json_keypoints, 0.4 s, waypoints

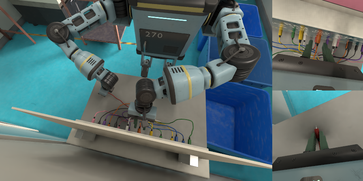R 376 -322 29, -7 -43 -90, -99 15 1, 13. L 577 -35 182, 44 -1 -90, -1 -100 0, 30. Base. Camera 675 -13 765, -42 -12 -90, -21 98 -3
{"right": {"points": [384.4, -270.2, 137.4, 392.0, -324.1, 29.3, 359.8, -319.1, 29.4]}, "left": {"points": [524.7, -33.6, 289.4, 577.1, -59.8, 181.7, 577.7, -9.5, 181.5]}, "base": [0.0, 0.0, 0.000]}

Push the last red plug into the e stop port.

{"right": {"points": [298.1, -130.1, 166.3, 322.4, -178.1, 58.6, 303.3, -184.0, 58.7]}, "left": {"points": [453.2, 97.9, 316.8, 508.8, 80.4, 208.9, 501.9, 130.2, 209.0]}, "base": [-0.2, 0.1, 0.000]}
